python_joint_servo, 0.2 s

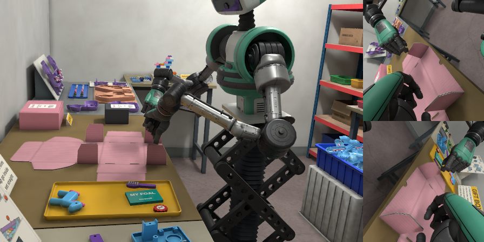R joints 21 46 -36 132 54 -67 -39, 382 -71 84, 34 -2 -94, 6 100 0, 14, tips 17 27 107, 17 67 107, 6 44 75, -10 40 66, -21 39 59. L joints 4 42 -5 126 72 -78 -69, 393 175 88, 33 -3 -94, 6 100 -1, 14, tips 18 -26 106, 17 -68 108, 6 -43 74, -10 -40 66, -21 -39 59. Torso joints 256. Base. Camera 546 1434 495, -18 -95 -25, -98 17 6
right.servo_j([0.375, 0.802, -0.624, 2.295, 0.937, -1.161, -0.679])
right.gripper.move(0.014)
right.move_thumb(0.017, 0.027, 0.107)
right.move_index(0.017, 0.067, 0.107)
right.move_middle(0.006, 0.044, 0.075)
right.move_ring(-0.010, 0.040, 0.066)
right.move_little(-0.021, 0.039, 0.059)
left.servo_j([0.072, 0.739, -0.082, 2.202, 1.260, -1.369, -1.202])
left.gripper.move(0.014)
left.move_thumb(0.018, -0.026, 0.106)
left.move_index(0.017, -0.068, 0.108)
left.move_middle(0.006, -0.043, 0.074)
left.move_ring(-0.010, -0.040, 0.066)
left.move_little(-0.021, -0.039, 0.059)
torso.move(0.256)
base.move(0.000, 0.000, 0.000)

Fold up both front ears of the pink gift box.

right.servo_j([0.336, 0.796, -0.654, 2.262, 0.894, -1.104, -0.704])
right.move_middle(0.006, 0.044, 0.074)
right.move_little(-0.022, 0.039, 0.059)
left.servo_j([0.029, 0.726, -0.104, 2.177, 1.229, -1.321, -1.244])
left.gripper.move(0.015)
